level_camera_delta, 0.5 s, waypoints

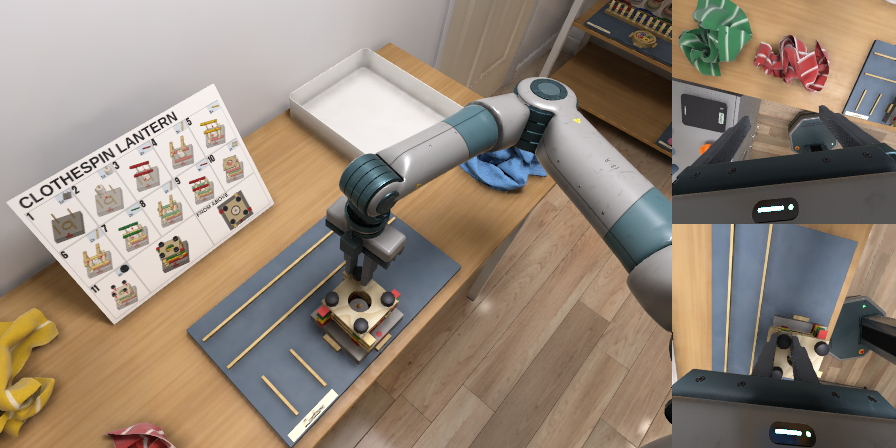R 64 780 414, 0 100 -1, 76 -1 -65, 25. L -271 594 -49, 0 100 0, 37 0 93, 128. Base. Camera 898, 2 83 56, 100 -3 0

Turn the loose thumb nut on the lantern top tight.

R500500500500379500515 L500500500 B500500500
